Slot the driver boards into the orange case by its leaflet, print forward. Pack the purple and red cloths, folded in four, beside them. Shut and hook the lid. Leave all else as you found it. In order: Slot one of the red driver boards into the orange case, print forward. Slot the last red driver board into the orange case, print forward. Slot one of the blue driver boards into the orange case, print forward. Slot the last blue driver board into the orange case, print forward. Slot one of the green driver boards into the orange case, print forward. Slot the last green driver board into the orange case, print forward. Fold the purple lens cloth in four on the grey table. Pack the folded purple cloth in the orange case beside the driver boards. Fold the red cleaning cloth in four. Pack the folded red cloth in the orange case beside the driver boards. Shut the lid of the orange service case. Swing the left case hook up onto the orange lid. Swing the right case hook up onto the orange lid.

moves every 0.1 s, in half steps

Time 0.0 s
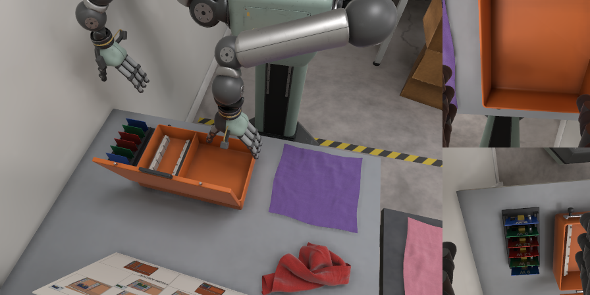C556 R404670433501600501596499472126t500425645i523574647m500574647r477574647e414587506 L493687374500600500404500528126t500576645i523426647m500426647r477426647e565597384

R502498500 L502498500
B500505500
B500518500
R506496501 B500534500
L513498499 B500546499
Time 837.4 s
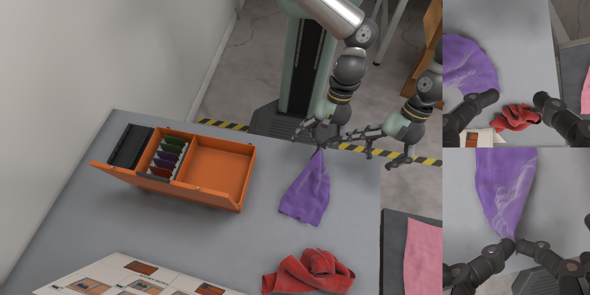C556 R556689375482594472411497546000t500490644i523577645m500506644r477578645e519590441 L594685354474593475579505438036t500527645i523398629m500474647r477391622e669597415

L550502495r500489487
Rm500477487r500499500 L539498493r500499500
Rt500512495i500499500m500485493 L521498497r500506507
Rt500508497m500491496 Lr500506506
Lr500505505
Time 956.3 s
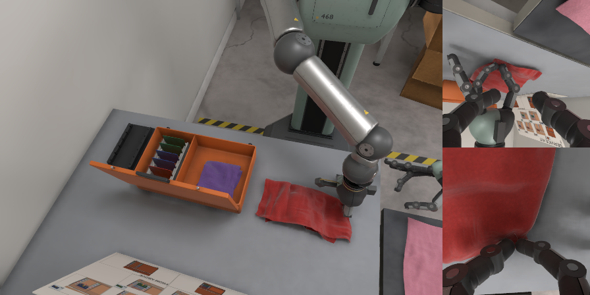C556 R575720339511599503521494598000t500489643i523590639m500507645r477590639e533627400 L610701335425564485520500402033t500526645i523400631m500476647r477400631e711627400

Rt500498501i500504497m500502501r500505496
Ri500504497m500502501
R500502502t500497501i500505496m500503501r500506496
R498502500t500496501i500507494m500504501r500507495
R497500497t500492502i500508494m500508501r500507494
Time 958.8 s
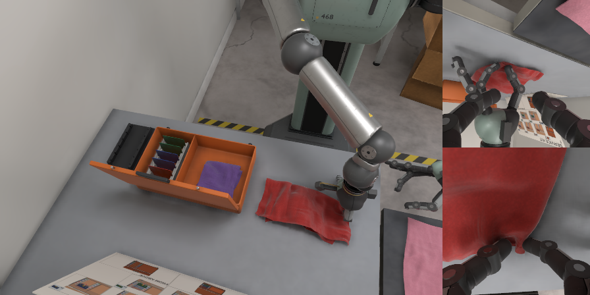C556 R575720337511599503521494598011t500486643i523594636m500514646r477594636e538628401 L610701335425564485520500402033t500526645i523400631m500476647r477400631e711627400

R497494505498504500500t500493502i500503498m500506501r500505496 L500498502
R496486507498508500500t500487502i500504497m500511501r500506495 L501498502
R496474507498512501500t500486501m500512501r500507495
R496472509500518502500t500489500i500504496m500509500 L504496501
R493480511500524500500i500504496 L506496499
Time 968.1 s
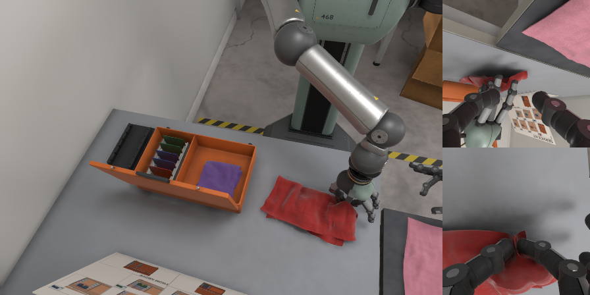C556 R573711338503600499588497452001t500489643i523578645m500507645r477577645e533620400 L624700330425564485520500402034t500526645i523400631m500475647r477400631e715627405

R494478499498472500500 L504502501
R495476497498468500500 L501504502
R495474497498464500500 L497506503
R495474497499464498500 L491506504
R495474497499464498500 L489506504
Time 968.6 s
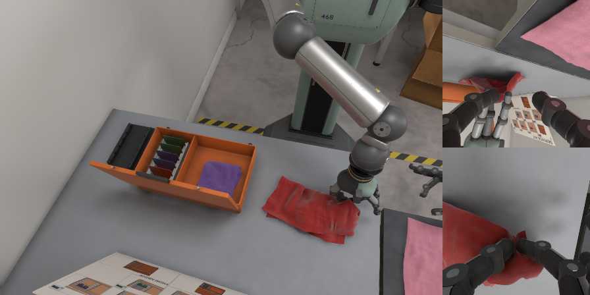C556 R572705337504600498598496481000t500489643i523577645m500507645r477577645e532615401 L624701330425564485520500402034t500526645i523400631m500475647r477400631e714627404

R494474499498464500500 L487506503
R496476499498464500500 L487504503
R494476499496464499500 L487504503
R494476499494466499500e497476503 L487504503500502500500
R494476499494466501500e499476504 L487504503500504500500
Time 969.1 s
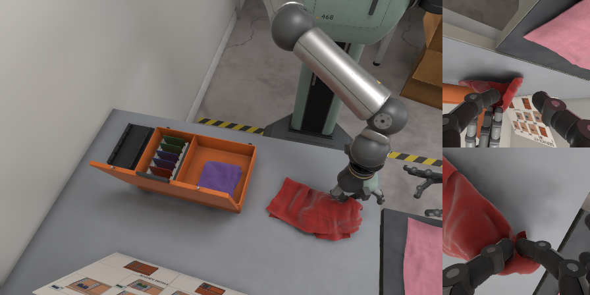C556 R571699335506600497599495514000t500489643i523577645m500507645r477577645e531609402 L621703330425564485519500402034t500526645i523400631m500475647r477400631e713628403

R494476499494464501500e499478504 L489502504500504502500
R494478499494464499500 L489502502500504502500
R494478501496464499500 L489504502500506500500
R494478501496464499500 L487504503500506500500
R494478501494464499500 L487502503500504502500
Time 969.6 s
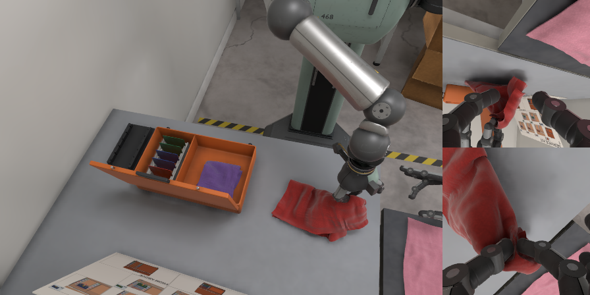C556 R570693334508600495588495547000t500489643i523577645m500507645r477577645e528603403 L618705330423563489514500401034t500526645i523400631m500475647r477400631e711628400

R495478503494466499500 L489502502500504502500
R495480505494466501500 L489502502
R495482505494464501500 L487502503500504500500
R495482505494464501500 L487502503500506502500
R495482505496464501500 L487500501
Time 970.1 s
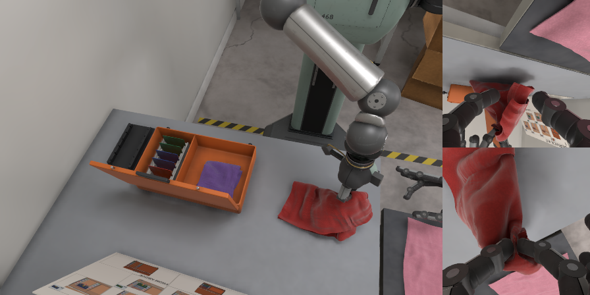C556 R569688334510599493568498573000t500489643i523577645m500507645r477577645e524597405 L615706330422562492510501401034t500526645i523400631m500475647r477400631e709629397

R493482504496466501500 L489500502500504500500
R495484505496470501500 L489500502498504500500
R495486503494474501500 L489500504498504501500
R497490503496478501500 L491500504
R495492505498486501500 L495500503500502500500
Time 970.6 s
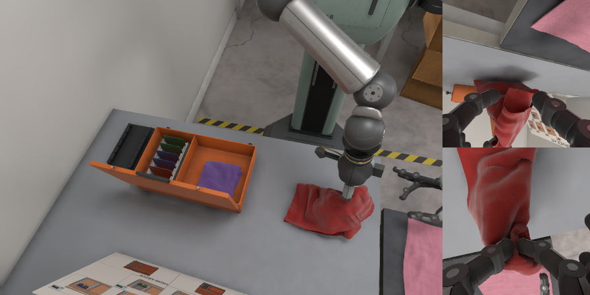C556 R567685335511599492546502589000t500489643i523577645m500507645r477577645e523593406 L613706330421562494507500400034t500526645i523400631m500475647r477400631e707630395

R497492503498490500500
L498498501
hold
R499498504500500500500
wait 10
R497498503
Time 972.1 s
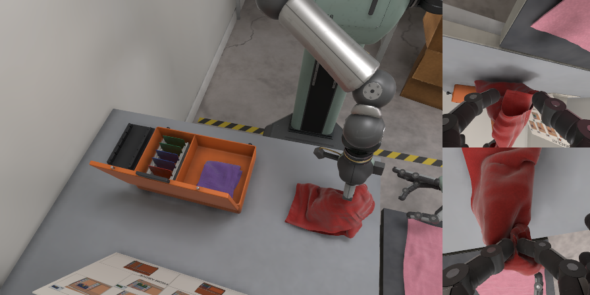C556 R567684335512599491542503591000t500489643i523577645m500507645r477577645e522592407 L612707330421562495507500400034t500526645i523400631m500475647r477400631e707630395

R495494503 L497492503
R493486504500498502500 L495486505
R490476508499496504500 L490476506500500502500
R486466509501496506500 L488466509
R480456508500496508500 L483458510500500502500
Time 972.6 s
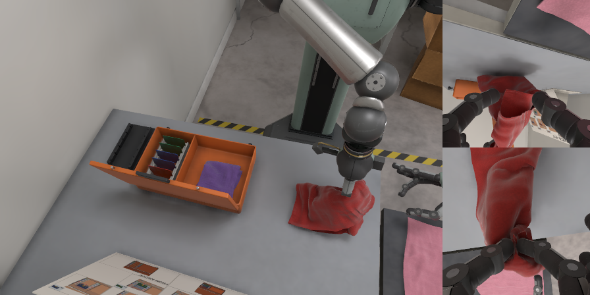C556 R565679336508599492540504592000t500489643i523577645m500507645r477577645e523589408 L610701331421561495507500400034t500526645i523400631m500475647r477400631e707629396

R477452509500496508500 L479456512500500502500
R477452511502494509500 L476458513500500502500e501484496
R475452511502494511500e523468516 L474456513
R475452511502494511500e523466518 L476458513501500502500
R475450511502494511500e524472514 L476460515501500504500
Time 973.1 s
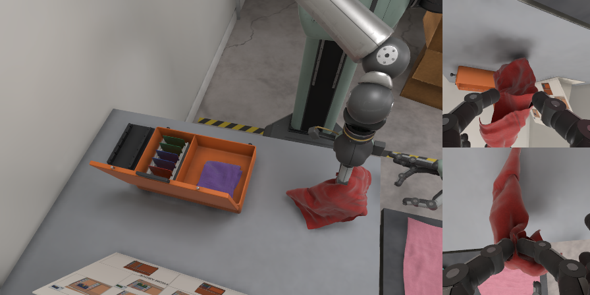C556 R558666338500600493534506594000t500489643i523577645m500507645r477577645e526579413 L604690334419559495507501400034t500526645i523400631m500475647r477400631e708625396

R473454510501496513500e522486509 L472462516
R474454513501496513500e523488507 L470462514
R474454514503494513500 L467464517500502502500
R472454514503494513500 L467462517
R472454516501494513500 L467464519500500502500
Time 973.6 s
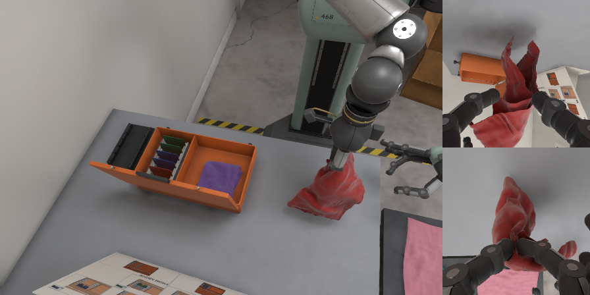C556 R551654340489599494529509595000t500489643i523577645m500507645r477577645e531573417 L596680337418557495506500400034t500526645i523400631m500475647r477400631e708623396

R474456516501494513500 L465468519500500502500
R474460516504496511500 L465472519500500502500
R476466513502496509500 L472476516500500502500
R483476510501496506500 L479482512
R489486510501498506500 L486488507
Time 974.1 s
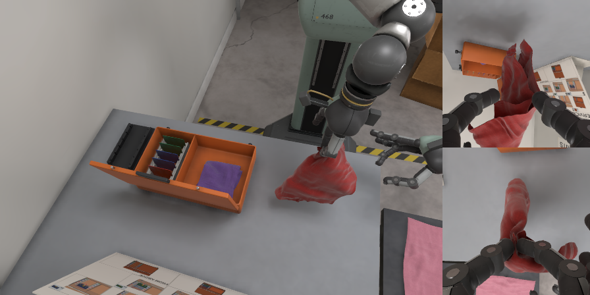C556 R546645343481598495524509597000t500489643i523577645m500507645r477577645e535568421 L589674340417556495506500400034t500526645i523400631m500475647r477400631e706622394

L492494506
hold
R497498503
R497498503
hold
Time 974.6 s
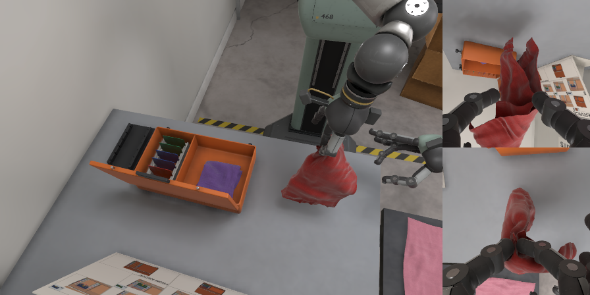C556 R545645343480598495524510597000t500489643i523577645m500507645r477577645e536568421 L588674341417556495506500400034t500526645i523400631m500475647r477400631e706621394

hold
hold
hold
hold
hold
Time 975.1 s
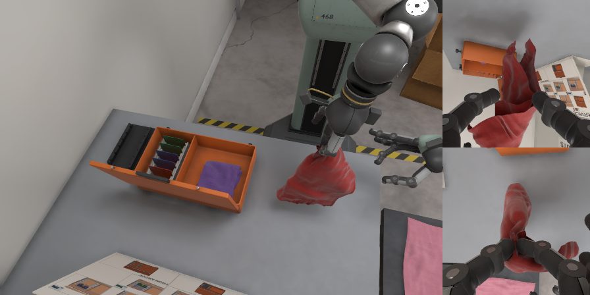C556 R545645343480598495524510597000t500489643i523577645m500507645r477577645e536568421 L588674341417556495506500400034t500526645i523400631m500475647r477400631e706621394

hold
hold
hold
hold
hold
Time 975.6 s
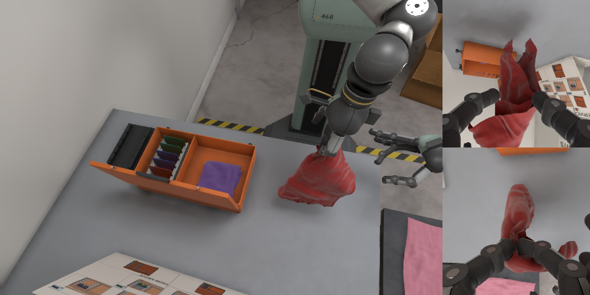C556 R545645343480598495524510597000t500489643i523577645m500507645r477577645e536568421 L588674341417556495506500400034t500526645i523400631m500475647r477400631e706621394

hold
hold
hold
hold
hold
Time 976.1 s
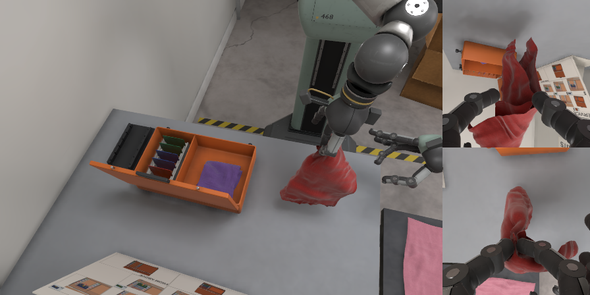C556 R545645343480598495524510597000t500489643i523577645m500507645r477577645e536568421 L588674341417556495506500400034t500526645i523400631m500475647r477400631e706621394

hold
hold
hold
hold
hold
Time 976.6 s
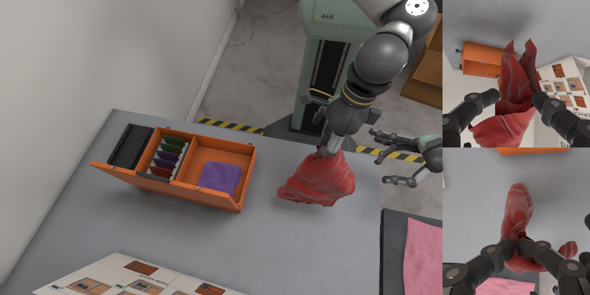C556 R545645343480598495524510597000t500489643i523577645m500507645r477577645e536568421 L588674341417556495506500400034t500526645i523400631m500475647r477400631e706621394

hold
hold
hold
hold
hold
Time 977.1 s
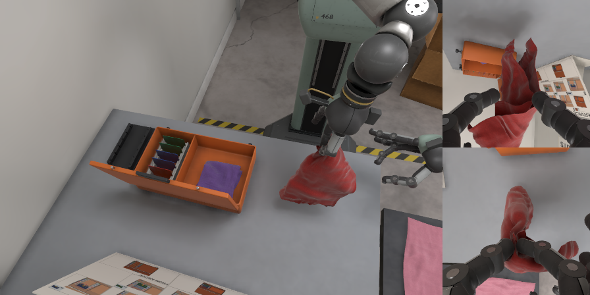C556 R545645343480598495524510597000t500489643i523577645m500507645r477577645e536568421 L588674341417556495506500400034t500526645i523400631m500475647r477400631e706621394

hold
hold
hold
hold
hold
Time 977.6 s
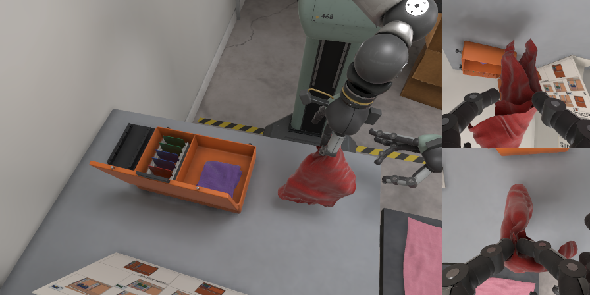C556 R545645343480598495524510597000t500489643i523577645m500507645r477577645e536568421 L588674341417556495506500400034t500526645i523400631m500475647r477400631e706621394

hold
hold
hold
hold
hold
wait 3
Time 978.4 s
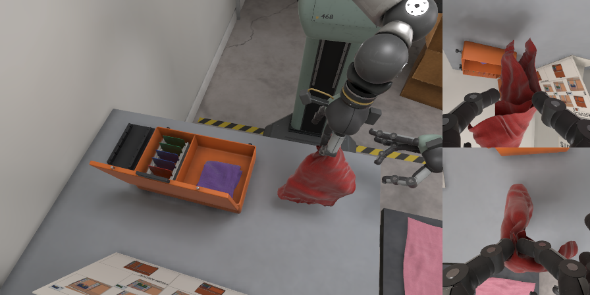C556 R545645343480598495524510597000t500489643i523577645m500507645r477577645e536568421 L588674341417556495506500400034t500526645i523400631m500475647r477400631e706621394

R497496503499500498500 L499504504t500503500m500497500
R497492505 L499510504
R496486507497500497500 L499520506t500503500
R498480510495498495500 L498528508
R496478509493498494500 L498534510500500498500
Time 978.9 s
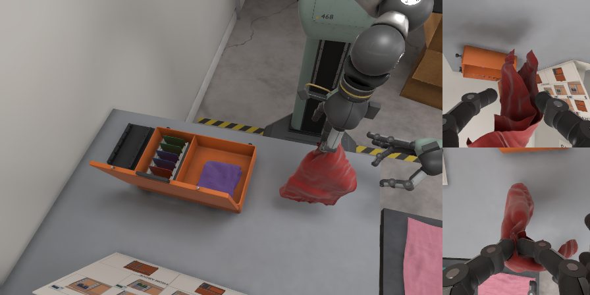C556 R545642344483598492524511596000t500489643i523577645m500507645r477577645e533566423 L588679342418556495506500400040t500529645i523400631m500472647r477400631e706623394

R494478509495500495500 L498534510
R494478509495500495500 L498534510499500498500
R496478509496500493500 L500536508
R496478509496500493500 L500536510500500498500
R496478509495500495500 L498534508
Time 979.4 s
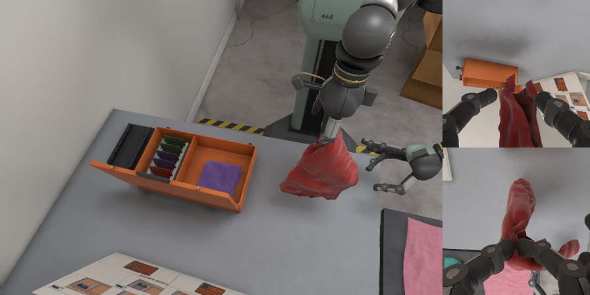C556 R544636345488599488524514596000t500489643i523577645m500507645r477577645e526562427 L588690344419558495506500400040t500529645i523400631m500472647r477400631e705626393

R496478509495498495500 L498532508
R496480509495498495500 L500530508499500498500
R496484507 L500524508
R497488505497500497500 L499516506
hold
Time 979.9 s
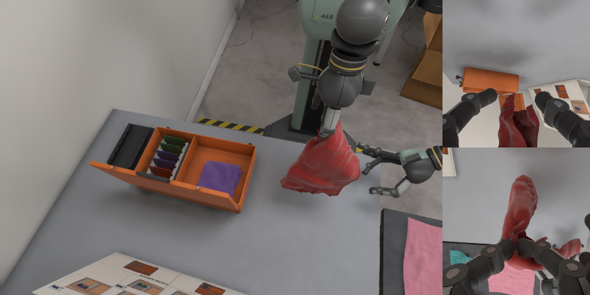C556 R544632346492598484524517596000t500489643i523577645m500507645r477577645e521559430 L588697345419559495506500400040t500529645i523400631m500472647r477400631e704629392

hold
hold
hold
hold
hold
